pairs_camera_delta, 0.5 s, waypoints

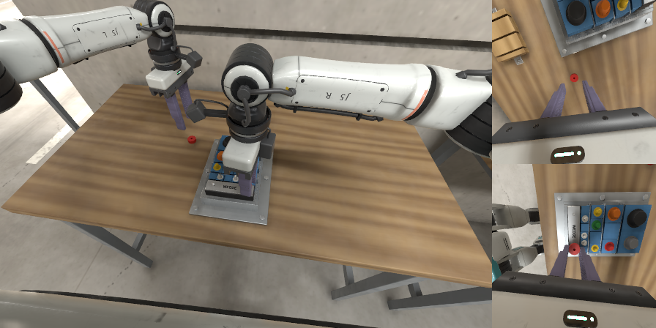R 5 47 461, 1 62 78, 30 -75 59, 26. L -184 -133 607, 1 63 78, -32 74 -59, 43. Base. Head 5 52. Camera 482, 0 -62 -78

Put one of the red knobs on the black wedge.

R: position x=+0 y=+3 z=+3 rotation rx=+0.5 ry=+6.8 rz=+9.2 grip=-10 | L: position x=+0 y=+0 z=-1 rotation rx=+0.2 ry=+0.1 rz=+0.3 | base forward=+0 left=+0 turn_left=+0.0
